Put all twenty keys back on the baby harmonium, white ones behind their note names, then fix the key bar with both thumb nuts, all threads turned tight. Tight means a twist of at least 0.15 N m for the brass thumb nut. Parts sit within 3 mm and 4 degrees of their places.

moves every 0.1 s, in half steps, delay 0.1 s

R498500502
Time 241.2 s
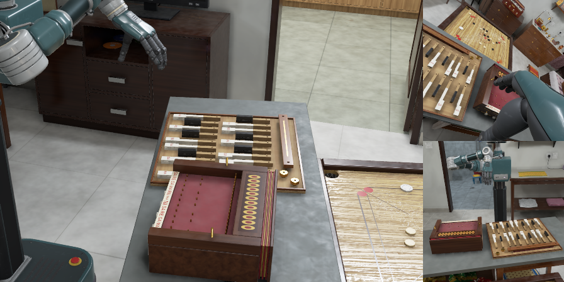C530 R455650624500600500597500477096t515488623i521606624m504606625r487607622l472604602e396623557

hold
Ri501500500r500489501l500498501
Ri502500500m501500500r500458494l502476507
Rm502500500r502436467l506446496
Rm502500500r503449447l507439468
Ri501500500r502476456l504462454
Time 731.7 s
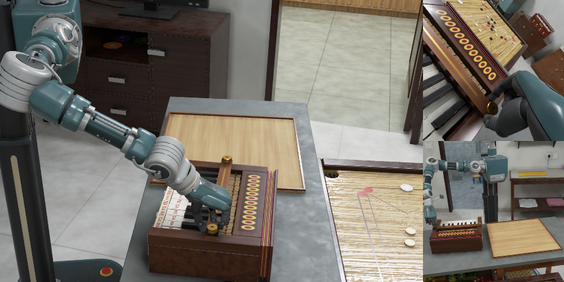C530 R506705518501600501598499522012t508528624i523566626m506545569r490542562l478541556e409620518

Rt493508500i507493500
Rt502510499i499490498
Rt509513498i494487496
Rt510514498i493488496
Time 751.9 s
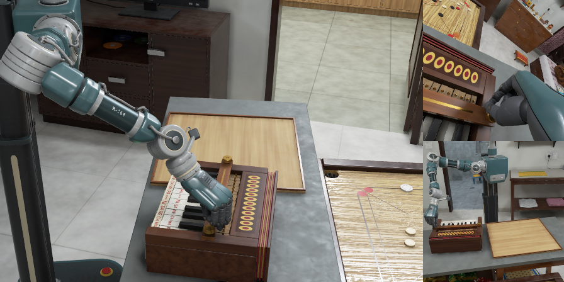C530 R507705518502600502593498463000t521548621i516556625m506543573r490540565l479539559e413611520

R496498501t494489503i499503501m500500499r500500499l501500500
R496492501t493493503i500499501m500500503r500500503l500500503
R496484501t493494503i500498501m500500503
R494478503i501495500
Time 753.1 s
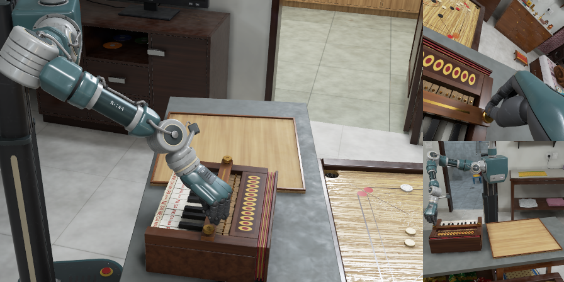C530 R506701518502600501593499463000t517543623i517552626m506543569r490540561l479540555e412609521

Rt498498499i500498499m500500497l500500498
Rm500500497r500501498l500501498
Rm500501499l500501499
Rr500501500l500501501
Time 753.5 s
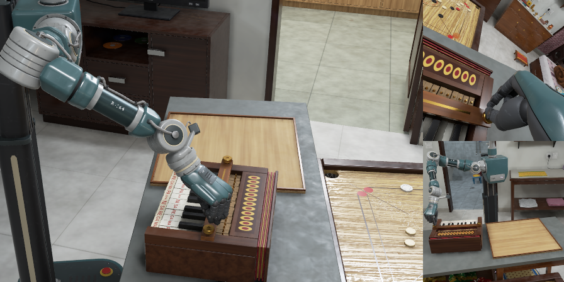C530 R506701518502600501593499463000t516540623i517552625m506544566r490541558l479541553e412609521

R496496503500498500500i500499500m500500501r500501501l500500501
R494486503500492500500t499494500i499506501m500500503r500500503l500500502
R494478501500484500500t499485501i499516501m500500506r500500504
R494484501500474500500t499481501i498520501m500500507l501498504
R494494501500466500500i499516500
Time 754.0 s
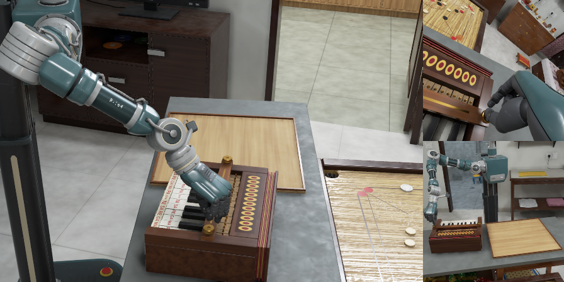C530 R506699518502600502596499471007t515531623i516562626m506544570r490541562l478541555e412604523

R493498497498464500500r500500502
R493498497498464500500t500498500l500500502
R492500499500464502500t500500501r500500502
R494500501502468500500
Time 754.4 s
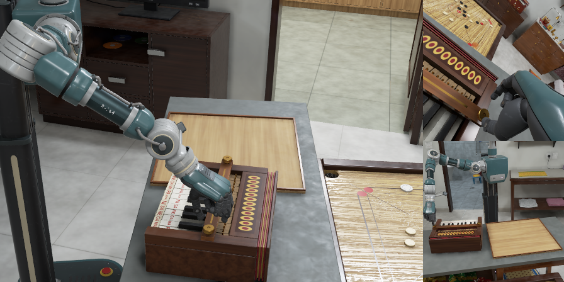C530 R505698517501600501600499496023t515521624i515574626m506544574r490541564l479539558e408610520

R497500505500480500500r500499501l500500501
Rt500501500r500499501
R499498504
Rt500501500
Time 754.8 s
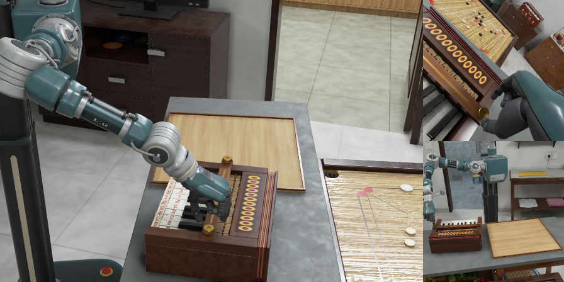C530 R505699517501600502600499508022t515521624i515574626m506544574r490540566l479539560e407613519

hold
hold
R498498500
hold
hold
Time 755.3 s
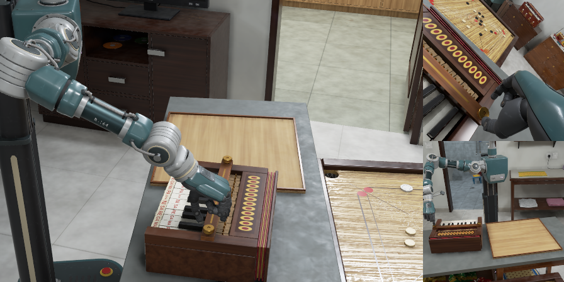C530 R505698517501600502600499508022t515522624i515574626m506544574r490540566l479539560e407614519

R492512501500502500500
R488524500
R490528502500504500500
R492524503
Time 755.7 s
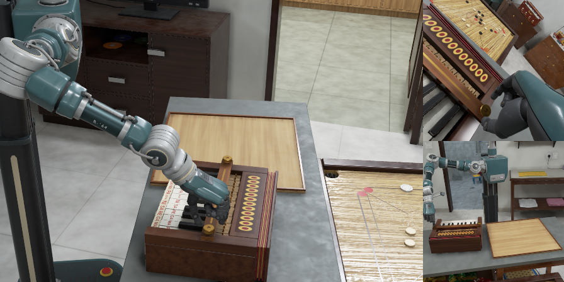C530 R503702516501600502600499507022t515522624i515574626m506544574r490540566l479539560e407614519

R496516503
R498508502
hold
hold
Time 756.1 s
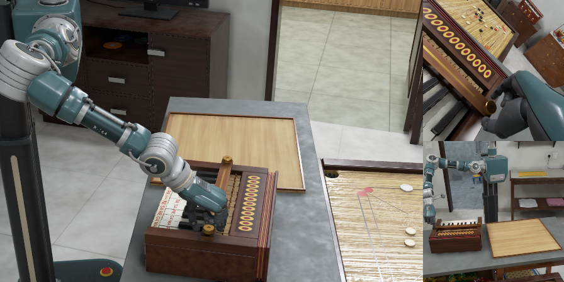C530 R503705516501600502600499506022t515522624i515574626m506544574r490540566l479539560e408615519

hold
R498496502
hold
R498496502
hold
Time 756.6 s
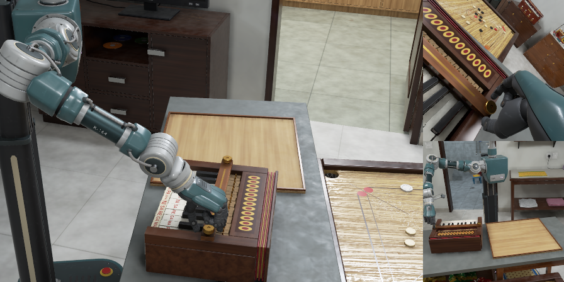C530 R503705516501600502600499506022t515522624i515574626m506544574r490540566l479539560e408615519

hold
hold
R499498504
hold
R497498505
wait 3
Rt500505500i500494500
hold
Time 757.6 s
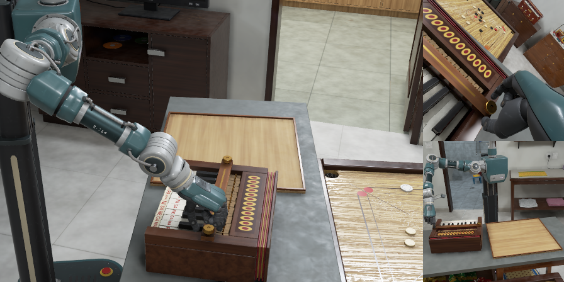C530 R503705517501600502600499506021t515522624i515574626m506544574r490540566l479539560e408615519

Ri500494500
Rt500504500i500494500
Rt500504500i500494500
Rt500504500i500498500
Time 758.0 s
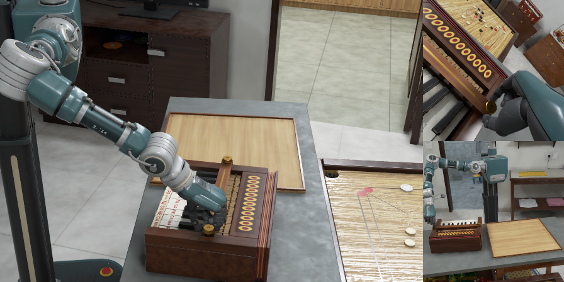C530 R503705517501600502600499506013t515528624i515567627m506544574r490540566l479539560e408615519

Rt500504500
Rt500502500i500499499
Rt500511497i502482495m500500499r500500499l500500499
Rt502522492i505470489m500500497r500500497l501500497
Rt504531486i507462482
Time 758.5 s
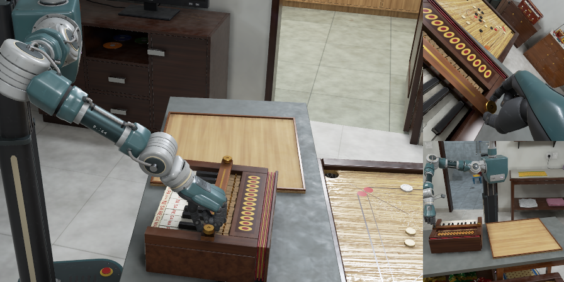C530 R503705517501600502600499506008t515532624i515565626m506544573r490540565l479539559e408615519

Rm500500497r500500497
R496498503t504531486i507464483m500500497r500500497l501500497
Rm500500497
Rm500500497r500500497
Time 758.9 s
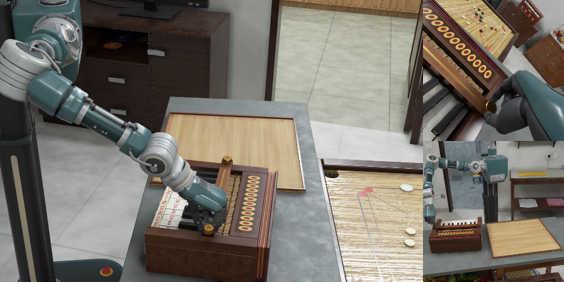C530 R503705517501600502600499506007t514532624i515564626m506544569r491540561l480539555e408615519

Rt505531486m500500497r499500497l500500498
hold
R496498503500510502500m500500497r500501498l500501498
R496498501500526502500
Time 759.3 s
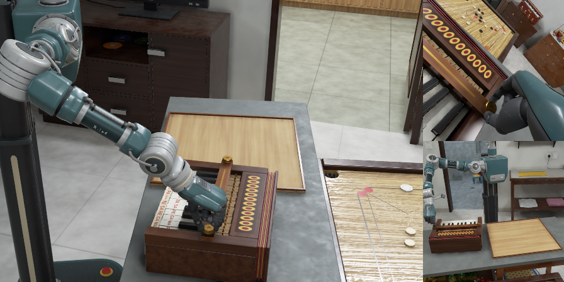C530 R503705517501600502600499503007t515532624i516564626m506544566r490540558l479539553e408614519

R498496500498536500500m500500497r500501499l500501499e538446520
R498496502498536500500e544444523
R499498504500534500500t507531486m500501499r499501499l500501499e529472513
R498498502500530500500
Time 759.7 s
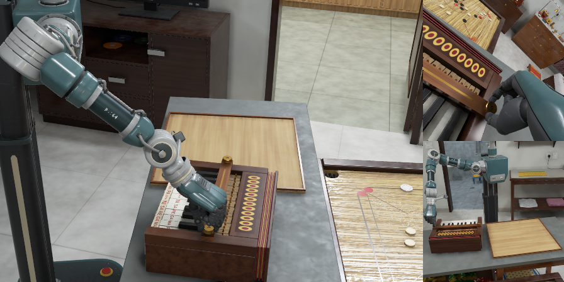C530 R503705517500600502598501479007t511532624i516563626m506544563r490541557l479540552e415604523

R496496501500522500500t510532485r500501499l500501499
R496496499500518500500
R493498497498516500500
R493498497498516500500t505530486r500502499
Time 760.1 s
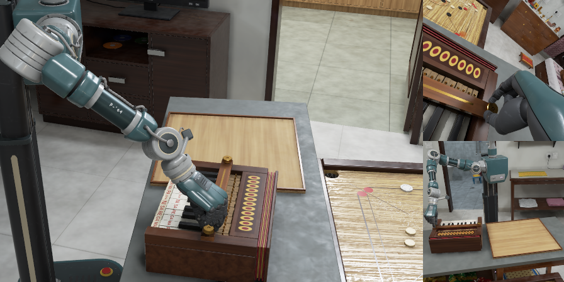C530 R504705518500600503594501466005t516534623i517562626m506545563r490542556l478541551e413606522

R495498497498516500500
R495498495498520500500
R493498495498530500500
R493498495498532500500
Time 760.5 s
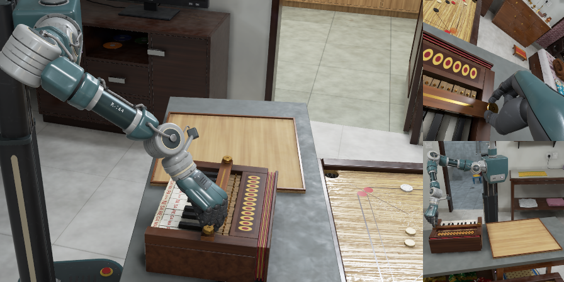C530 R504705518501600503588501453005t515534623i517562626m506545563r490543556l478541551e412609521

R493498495498524500500
R496498501500490500500
hold
Rt510529487
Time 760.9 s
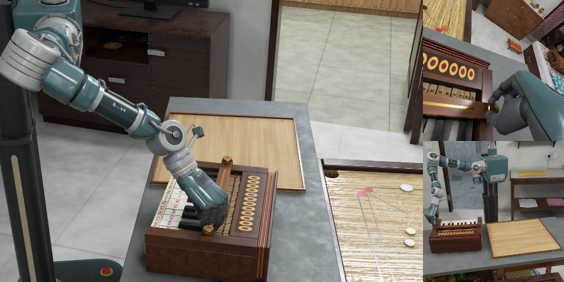C530 R504705518501600503588501452004t513534623i517561626m506545563r490543556l478541551e412610521

hold
hold
R489500496t498516492
R488492498t497515493i505472485
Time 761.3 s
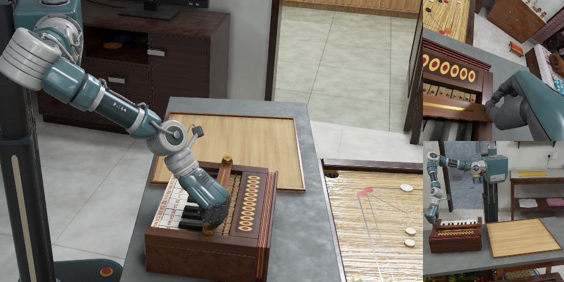C530 R505704518501600503588500452000t522548619i517554624m506545563r490543556l478541551e412609521

R488484498t493488506i498505502m500498511r500497510l501498509
R488484498t494492505
Rt495494505r500498509
Rt498500502l500500502
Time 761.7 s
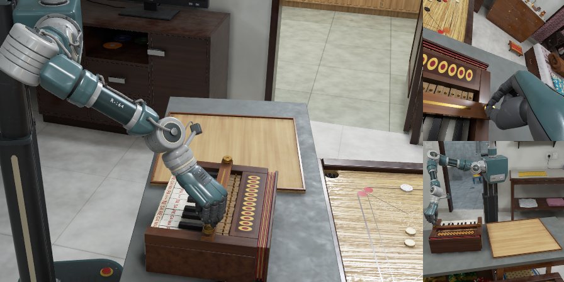C530 R503702517501600503587501451000t515540624i516559626m506543573r490540565l479539559e411607522

Rt500503500i501496499
R500500502t501515494i503482494m500500498r500500498l500500498 B500500500
R501494506t503525487i505471487m500500497r500500497l500500497
R506490509500498500500t504529484i506470484m500500497l501500497
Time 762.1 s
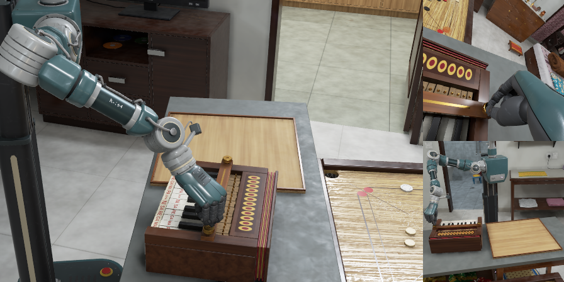C530 R503702517500600503587501451000t515544623i517553625m506543572r490540564l479539558e411607521

R506492509t503520490i504479490m500500497r500500497l501501497
R503496506t502511495i502488495m500500497r500500497
Rt501502499i501496499m500500497l500500498
Rt500498499i500501500m500500497r500500497l500500498
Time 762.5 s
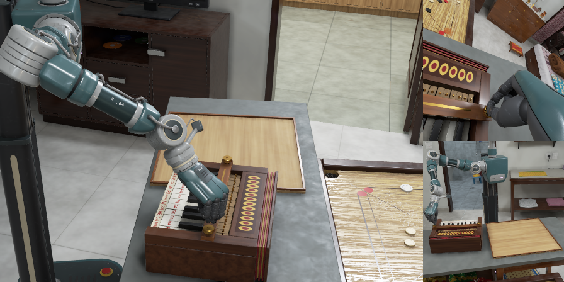C530 R504701518500600503588501452000t515544623i517553625m506543568r491540561l479540555e412608521

Rm500500497
R496490503500496500500t500496500i499503501m500500499r499500499
R496480501500490500500t500488501i499510501m500500502r500500502l500500502
R496482501500480500500t500482501i498517501m500500505r499501505l500499503
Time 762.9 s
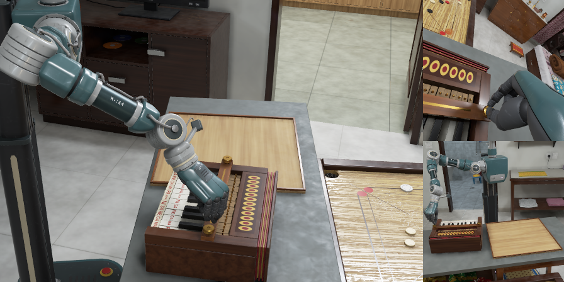C530 R504699518500600503589501455000t515538623i516558626m507543567r490540560l479540554e411606522

R496490501500472500500t500483501i498516500
R496496499500468500500i499510500r500500504
R496498499500466498500m500500502r500500502l500500502
R495498497500466498500t500499500m500500502r500500502
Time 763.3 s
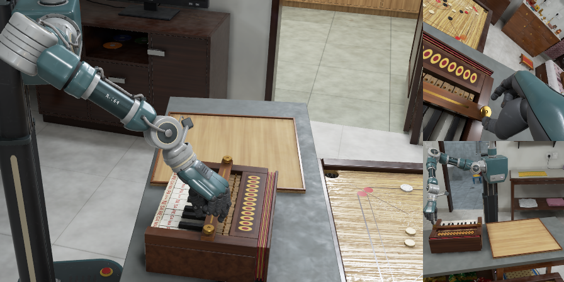C530 R504698518500600503597501476021t514522624i515573626m507543571r490540565l479539557e411602523

R495498497498466500500m500500502r500500501
R496500499498466500500i500499500m500500502l500500502
R496502501500466500500
R496500503500474500500l501500501
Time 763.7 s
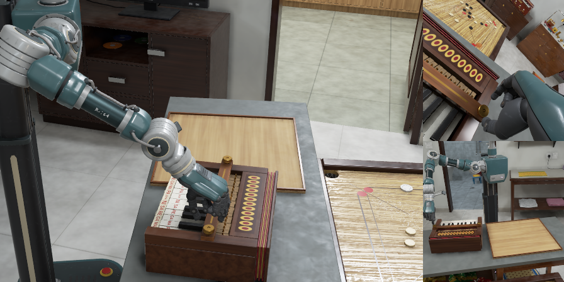C530 R503698516500600502600500500021t514522624i515573626m507543574r490540566l478539559e407611520

hold
Ri500499499
Rt501501500i500498499
hold
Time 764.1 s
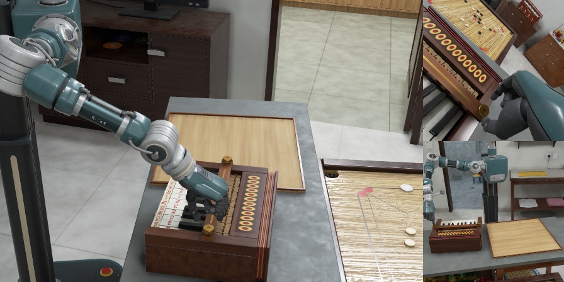C530 R503698517500600502600500506020t515522624i515571625m507543574r490540566l479539559e406612520

R498508502500500498500
R496522503
R496530503500500498500
R496530503
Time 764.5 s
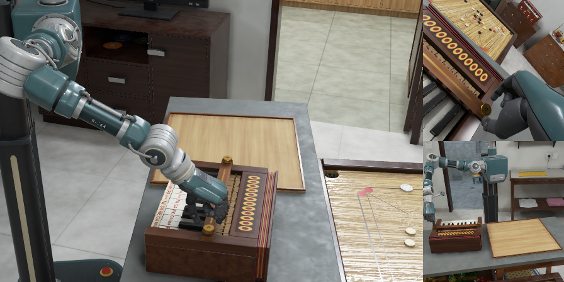C530 R503702517501600502600499506020t515522624i515571625m507543574r490540566l479539559e407614519

R499520504
R499510504
R498502502
hold
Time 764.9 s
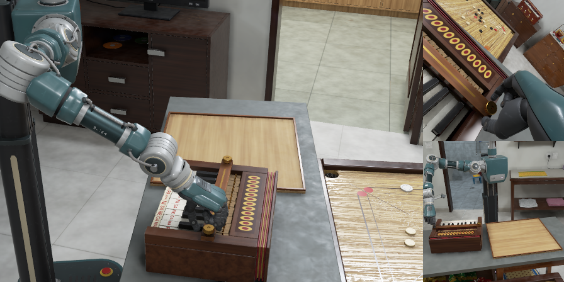C530 R503705517501600502600499506020t515522624i515571625m507543574r490540566l479539559e407615519

hold
hold
R498498502
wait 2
Rt500504500i500496500
hold
R498498502i500496500
Rt500503500i500496500
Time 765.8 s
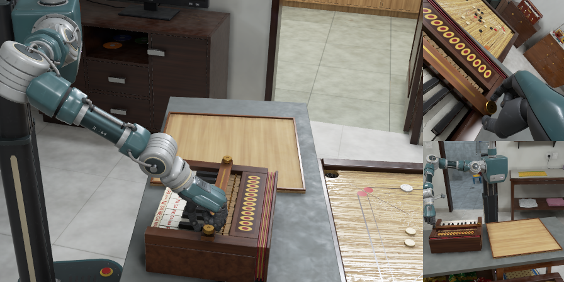C530 R503705517501600502600499506015t515526624i515568625m507543574r490540566l479539559e407615519

R498498502t500503500i500496500
Ri500501500
Rt500503500
Rt500503500
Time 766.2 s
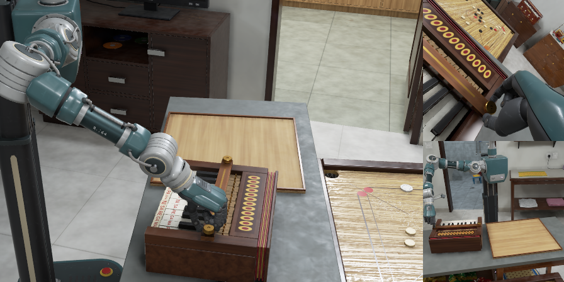C530 R503705516501600502600499506011t516529624i515568625m507543574r490540566l479539559e407615519

Rt500503500
Rt500503500
Rt500504499i501495499
Rt501516495i502482495m500500498r500500498l500500498
Rt502527489i504472489m500500497r500500497
Rt503530486i505470487m500500497l501500497
Rt504531486i506470487m500500497r500500497
Rm500500497r500500497l501501498
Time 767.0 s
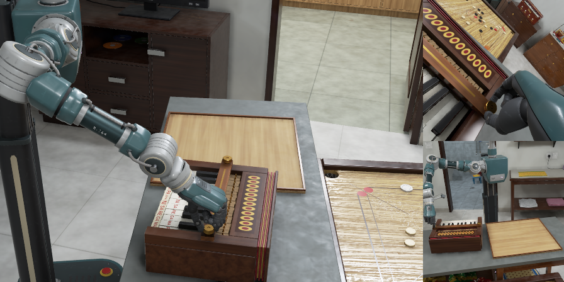C530 R503705517501600502600499506006t515533623i515565625m507543571r490540563l479539556e407616519

Rm500500497l500500498
Rm500500497r500500497l500500498
hold
R498498502500510500500m500500497r500501497l500501498
R498496500500528500500
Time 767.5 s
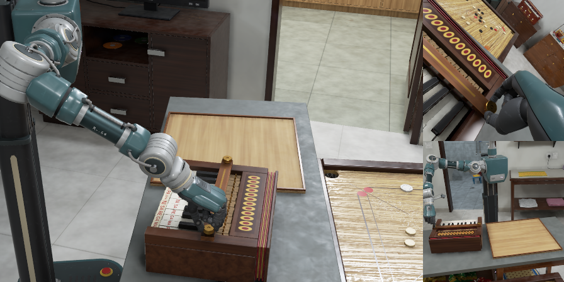C530 R503705517501600502600499505006t514533624i515565625m507543567r490540559l479539554e408615519

R500496500498538500500t505531486m500500497r500501498l500501498
R500496502498536500500
R500496502500534500500t508531486m500501498r499501498l500501499e518480509
R498498500500538498500
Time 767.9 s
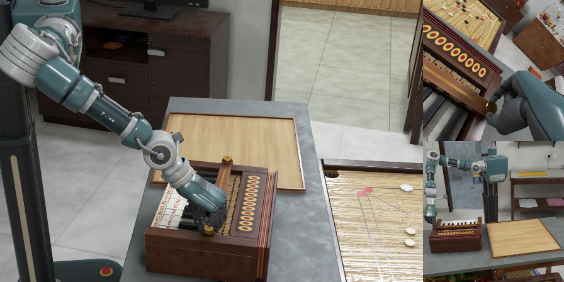C530 R503705517500600502598500481006t510533623i515564625m507543564r490541557l479541552e413606522

R498496498500542498500
R498496498500536500500t512531486m500501500r500501499
R496498503500498500500
Rt511532486i505472488
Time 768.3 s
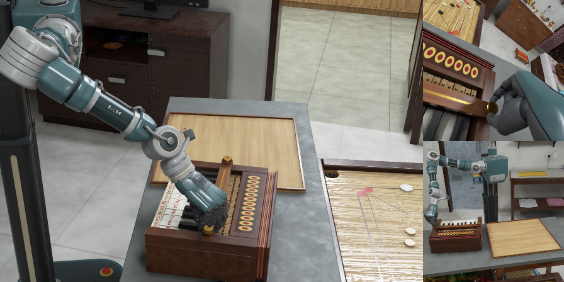C530 R504705518501600503592500460005t514533623i515563624m507545563r490542556l478541551e412609521

hold
R496498499t504530486r500501500
hold
Rt502526489i503474489
